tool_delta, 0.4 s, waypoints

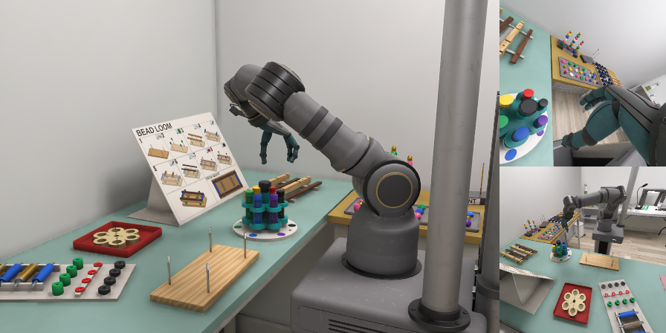R 70 280 1252, 0 100 1, 94 0 34, 60, tips 13 2 104, 18 75 106, 3 76 105. Base. Camera 501, 0 23 97, 100 1 0

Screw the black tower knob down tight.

done
